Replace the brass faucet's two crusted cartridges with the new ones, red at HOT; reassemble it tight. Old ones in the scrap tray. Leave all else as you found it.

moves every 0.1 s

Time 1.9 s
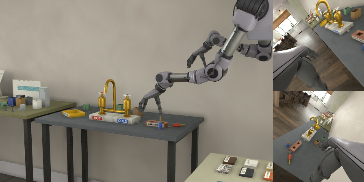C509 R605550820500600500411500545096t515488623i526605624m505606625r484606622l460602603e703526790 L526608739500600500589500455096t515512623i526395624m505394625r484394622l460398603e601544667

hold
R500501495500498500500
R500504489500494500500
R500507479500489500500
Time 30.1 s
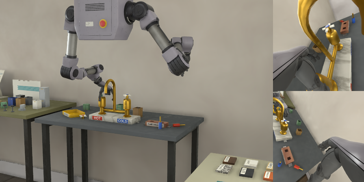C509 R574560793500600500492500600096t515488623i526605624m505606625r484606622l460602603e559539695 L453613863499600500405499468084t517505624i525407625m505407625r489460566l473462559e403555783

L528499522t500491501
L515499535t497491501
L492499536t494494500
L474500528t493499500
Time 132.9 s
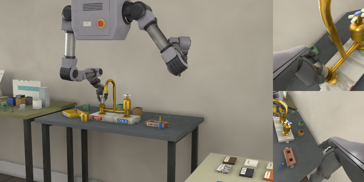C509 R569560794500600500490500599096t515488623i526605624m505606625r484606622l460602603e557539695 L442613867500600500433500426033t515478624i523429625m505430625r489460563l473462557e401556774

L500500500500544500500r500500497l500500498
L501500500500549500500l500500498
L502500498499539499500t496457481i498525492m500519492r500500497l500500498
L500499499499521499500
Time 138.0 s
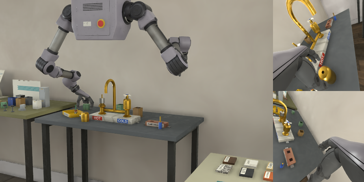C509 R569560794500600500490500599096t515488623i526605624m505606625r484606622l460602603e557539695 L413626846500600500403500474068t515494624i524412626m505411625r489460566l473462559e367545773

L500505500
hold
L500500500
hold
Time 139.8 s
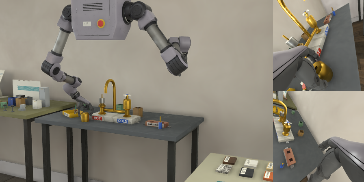C509 R569560794500600500490500599096t515488623i526605624m505606625r484606622l460602603e556539695 L414637847500600500404500474062t515492624i524415626m505415625r489460566l473462559e374549775

Lt500496500i500504500m500505500
Lt500496500i500504500m500505500
Lt500496500i500504500m500505500
Lt500496500i500505500m500505500
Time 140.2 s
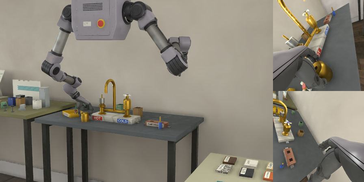C509 R569560794500600500490500599096t515488623i526605624m505606625r484606622l460602603e556539695 L414637847500600500404500474053t515488624i524419626m505421625r489460566l473462559e374549775

Lt500496500i500505500m500505500
Lt500501500i500505500m500499500
Li500502500m500499500
Lt501490499i500504499m500505499r500500499l500500499
Lt501479497i499508499m500510498r500500497l500500497
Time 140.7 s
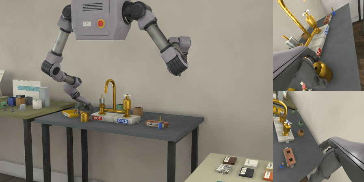C509 R569560794500600500490500599096t515488623i526605624m505606625r484606622l460602603e556539695 L414637847500600500404500474052t515489625i523423626m505421625r489460566l473462559e374549775

Lt502472495i499512498m500513497
Li499512498r500500497
L501496500t502473494i499514497m500514496r500500497l500500498
L500490500l500500498
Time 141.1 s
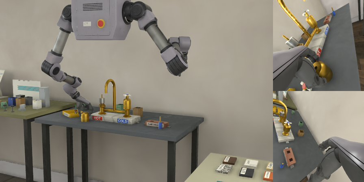C509 R569560794500600500490500599096t515488623i526605624m505606625r484606622l460602603e556539695 L414636847500600500404500474048t515485624i523423625m505423625r489460562l473462556e374549775

L500480501r500500497l500500498
L500467502l500499498
L503458505r500499497l500499498
L506452508
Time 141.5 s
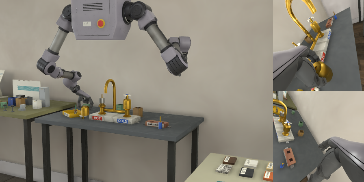C509 R569560794500600500490500599096t515488623i526605624m505606625r484606622l460602603e557539695 L414623848500600501404500474047t515485624i523424625m505423625r488460558l473461553e366545773

L511452514r500499498l500499498
L516454520
L520459525
L523462529r500498499l500499499
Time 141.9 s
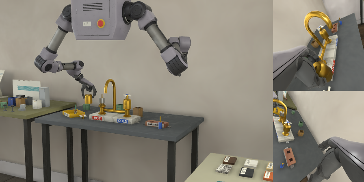C509 R569560794500600500490500599096t515488623i526605624m505606625r484606622l460602603e557539695 L421604856500600500404500474047t515485624i523424625m505423625r488459556l472460552e363542779

L525467532
L525472532
L522478527
L515485518
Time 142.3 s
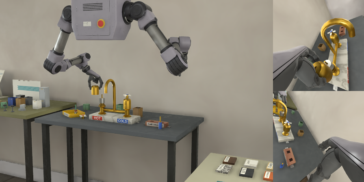C509 R569560794500600500490500599096t515488623i526605624m505606625r484606622l460602603e556539695 L431591869500600500404500474047t515485624i523424625m505423625r488457556l472460551e375546791

L508492510
L503497504
hold
L500499500
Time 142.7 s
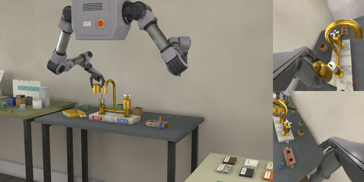C509 R569560794500600500490500599096t515488623i526605624m505606625r484606622l460602603e556539695 L433589871500600500404500474047t515485624i523424625m505423625r488457556l472460551e378547793

hold
L503500499
L508500496
L516500492
L522502489
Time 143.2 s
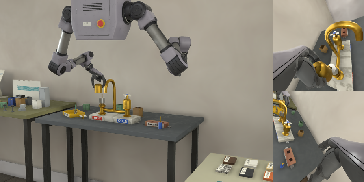C509 R569560794500600500490500599096t515488623i526605624m505606625r484606622l460602603e556539695 L436589870500600500404500474047t515485624i523424625m505423625r488457555l472460551e382549792

L521509489
L512519494
L503525498
L500526500
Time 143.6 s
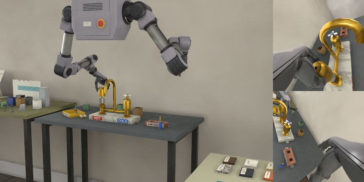C509 R569560794500600500490500599096t515488623i526605624m505606625r484606622l460602603e556539695 L442597867500600500404500474047t515485624i523424625m505423625r488457556l472460551e390552788

L500524500
L500521500
L500515500500500500500
L500512500
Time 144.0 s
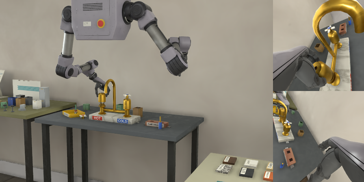C509 R569560794500600500490500599096t515488623i526605624m505606625r484606622l460602603e556539695 L442605867500600500404500474047t515485624i523424625m505423625r488457556l472460551e393553787

L500508500
hold
L500500500
hold
hold
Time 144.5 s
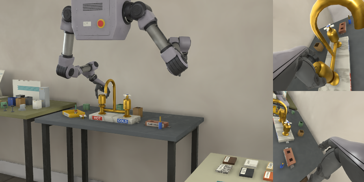C509 R569560794500600500490500599096t515488623i526605624m505606625r484606622l460602603e556539695 L442608867500600500404500474047t515485624i523424625m505423625r488457556l472460551e393553787

L500503500
L500507500
L500508500
L500507500500503500500
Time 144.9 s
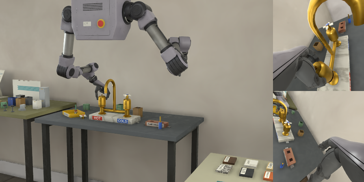C509 R569560794500600500490500599096t515488623i526605624m505606625r484606622l460602603e556539695 L442611867500600500403500474047t515485624i523424625m505423625r488457556l472460551e394553787

L500505500500521500500
L500502501500540500500
L500502501500550500500
L500501501500548500500
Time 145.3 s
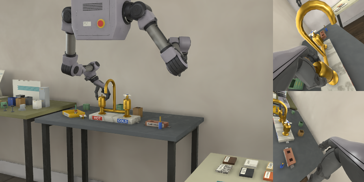C509 R569560794500600500490500599096t515488623i526605624m505606625r484606622l460602603e556539695 L442612866500600500405500532047t516486624i523424625m505423625r488457556l472460551e399551799

L500501501500531500500
L500501501500511500500
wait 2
Lt499479497i499510499m500510498
L501500501t500493500i500503500m500504500
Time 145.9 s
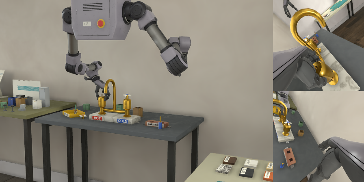C509 R569560794500600500490500599096t515488623i526605624m505606625r484606622l460602603e556539695 L442611866500600500412500548048t517486624i523423625m505423625r488457556l472460551e404549805

Lt500501500i500499500m500499500
L501501501500498500500
L500501501500485500500i500499500
L500500500500471500500t499500500m500499500
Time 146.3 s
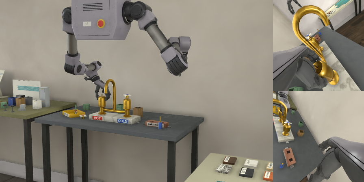C509 R569560794500600500490500599096t515488623i526605624m505606625r484606622l460602603e557539695 L442612867500600500406500534052t516488624i523421625m505422625r488457556l472460551e402549803

L499500499500464500500t500502500i500498500m500497500
L500500499500464500500t500506500i501494500m500493500r500501503l500501502
L500500500500464499500t500509500i501491500m500491500r500503506l500501504
L503501498500466499500t499509500i501489500m500489500r500503506l500501504
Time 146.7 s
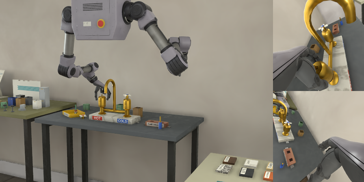C509 R569560794500600500490500599096t515488623i526605624m505606625r484606622l460602603e557539695 L442612867500600499402500481067t516495624i524414625m505414625r488459560l472461554e395553791

L516502489500478500500t499506500i501492500r500502506l500501505
L527502484m500495500r500500505l500501504
L513501500501499500500l500501504
L492501520r500500502l500501502
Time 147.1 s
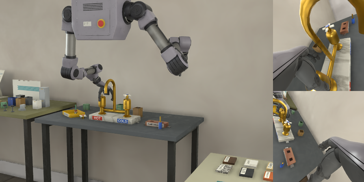C509 R570560793500600500490500599096t515488623i526605624m505606625r484606622l460602603e556539695 L449613864500600499405500468079t518501624i525408625m505407625r489460565l473462559e401555783

L489499534
L502499536t496497500
L520499529t496494500
L532498518t498492501
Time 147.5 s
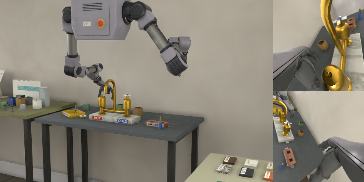C509 R569560794500600500490500599096t515488623i526605624m505606625r484606622l460602603e556539695 L451612878500600500405500469079t512502623i525408625m505407625r489460566l473462559e404553795

L535500498t501493501
L531501480t503495501
L515502466t505496501
L496502462t505500501
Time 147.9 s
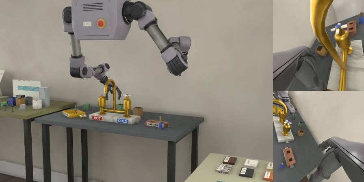C509 R570559794500600500490500599096t515488623i526605624m505606625r484606622l460602603e556539695 L461611869500600500405500469070t513492625i525408625m505407625r489460566l473462559e413554790

L477503472t505503500
L466504485t503507499
L464503504t499509499
L469501519t495509499
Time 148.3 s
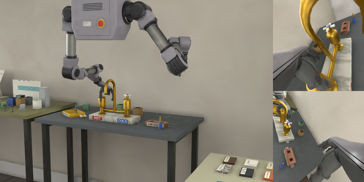C509 R569560793500600500490500599096t515488623i526605624m505606625r484606622l460602603e557539695 L449612865500600500405499468077t522499624i525408625m505407625r489460566l473462559e403555783

L485500531t493506499
L502499535t492501500
L519499529t494497500
L531499518t496495500
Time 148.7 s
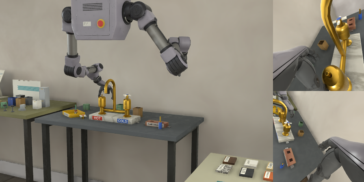C509 R569560794500600500490500599096t515488623i526605624m505606625r484606622l460602603e556539695 L451612878500600500405500469082t512505623i525408625m505407625r489460566l473462559e404553795

L535500498t499494501
L531500481t502495501
L515501467t504496501
L497502462t506499501
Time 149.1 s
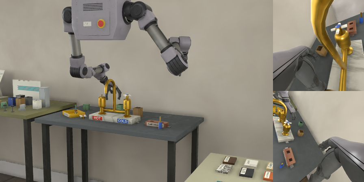C509 R570559794500600500490500599096t515488623i526605624m505606625r484606622l460602603e556539695 L461611870501600500405501469071t511493625i525408625m505407625r489460566l473462559e413554790

L485503470t506503500
L480503482t504507499
L479501493t502507499
L479501498t500506499
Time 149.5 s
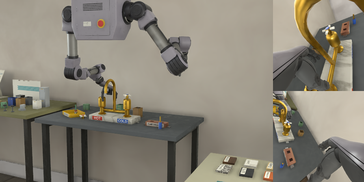C509 R569560794500600500490500599096t515488623i526605624m505606625r484606622l460602603e557539695 L454612863500600500405500468074t518496625i525408625m505407625r489460566l473462559e406556781

L480500504t498505499
L481500508t498503500
L484500513t497502500
L488500516t498499500
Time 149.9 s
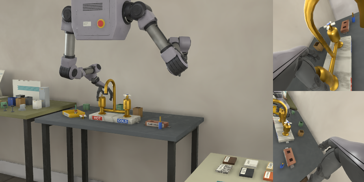C509 R569560794500600500490500599096t515488623i526605624m505606625r484606622l460602603e557539695 L446612867500600500405500469080t516502624i525408625m505407625r489460566l473462559e399555784

L494500518t499498500
L498500519t500498500
L503500518
L508500517t500498500
